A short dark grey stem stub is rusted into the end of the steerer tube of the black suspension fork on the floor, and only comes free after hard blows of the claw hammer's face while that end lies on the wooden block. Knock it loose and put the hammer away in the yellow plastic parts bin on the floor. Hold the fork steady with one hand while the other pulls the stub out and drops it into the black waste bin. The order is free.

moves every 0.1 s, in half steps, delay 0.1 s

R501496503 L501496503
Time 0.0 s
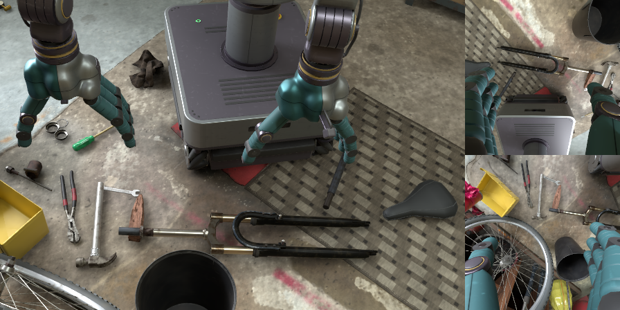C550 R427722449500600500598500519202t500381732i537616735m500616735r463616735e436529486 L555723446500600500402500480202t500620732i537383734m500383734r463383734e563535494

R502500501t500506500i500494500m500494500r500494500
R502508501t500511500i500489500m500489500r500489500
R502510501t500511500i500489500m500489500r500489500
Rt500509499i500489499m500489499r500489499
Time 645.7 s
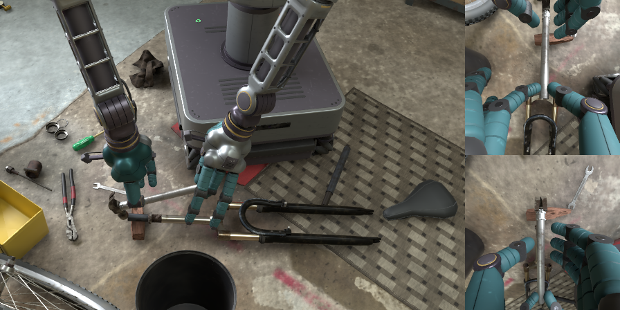C550 R455804468512599506491495599036t500467731i537531734m500531734r463531734e423616507 L499796471463593492491505599013t500525731i537377733m500485734r463377733e567612503

R497538501500500474500
R502536501499500476500 L504494502
R501530503497500481500
R503520503496502490500
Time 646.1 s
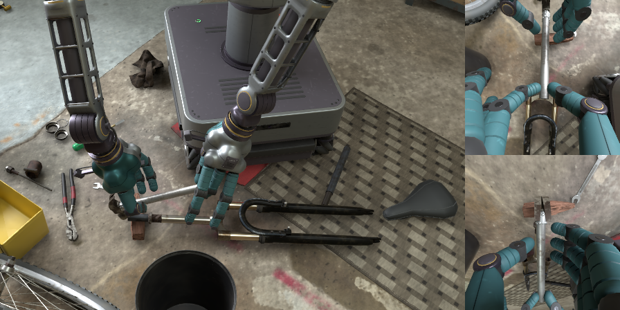C550 R455811467529595510489493599036t500467731i537531734m500531734r463531734e424635522 L499796471463593492491505599013t500525731i537376733m500485734r463377733e567612503

R501510503495502496500
Lt500483493
L502496501t500484494m500526488
Rt500503500i500497500m500497500r500497500 Lt500482493m500527487
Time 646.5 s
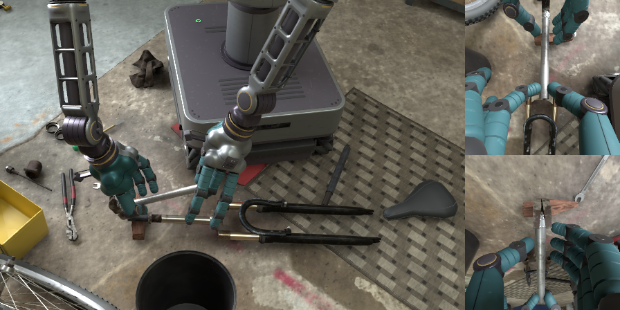C550 R455814468533594508490495599036t500467731i537531734m500531734r463531734e427641526 L499796471463593493491505600013t500525731i537376733m500485734r463377733e568612503

R501496503t500504500i500496500m500496500r500496500 Lt500483493
Rm500496500 Lt500488496i500501500m500519492r500501500
Rt500504500i500496500m500496500r500496500 Lt500493498i500502501m500512496r500502501
Rt500504500i500496500m500496500r500496500 Li500501500m500512495r500501500
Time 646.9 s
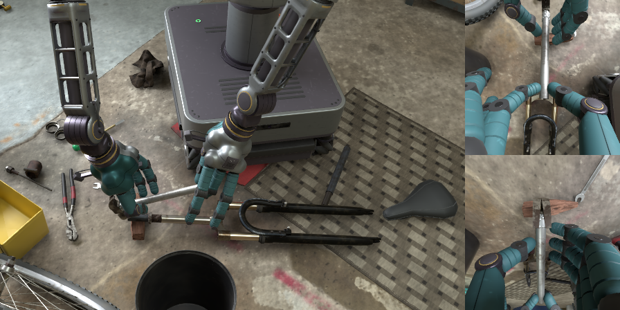C550 R455814468533594508490495599029t500470731i537527734m500527734r463527734e426641526 L499796471463593493491505600013t500526731i537377733m500484734r463377733e567612503

Ri500496500m500496500r500496500 Li500499500r500499500
Rt500498500i500496500m500496500r500496500
Ri500496500m500496500r500496500
Ri500496500m500496500r500496500
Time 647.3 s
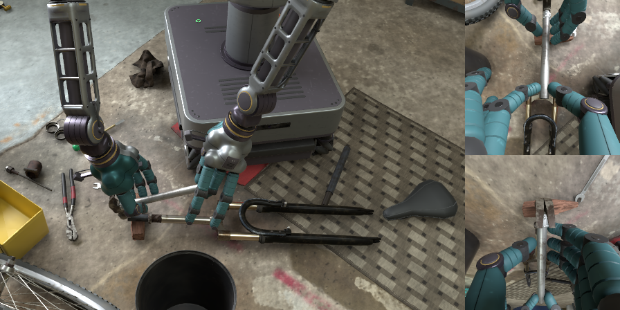C550 R455814468533594508490495599023t500471732i537522734m500522734r463523734e426641526 L499796471463593493491505600014t500526732i537376733m500484734r463376733e568612503

Rt500499500i500496500m500496500r500496500
Ri500496500m500496500r500496500
Ri500496500m500496500r500496500
Ri500501500m500495500r500496500
